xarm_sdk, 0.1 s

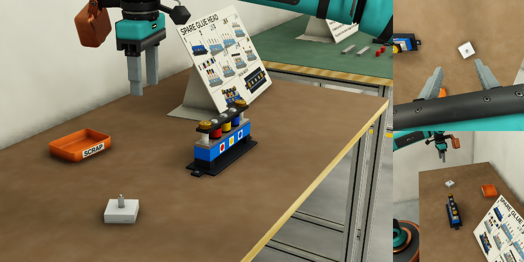R 593 15 275, 0 0 -100, 2 100 0, 59. Camera 205 878 573, 29 -87 -39, -95 -31 -1
arm.set_servo_cartesian([592.5, 15.1, 275.4, -180.0, -0.1, 178.9])
arm.set_gripper_position(459)

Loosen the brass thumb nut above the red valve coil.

arm.set_servo_cartesian([583.1, -28.3, 275.3, -179.9, -0.1, 170.4])
arm.set_gripper_position(339)
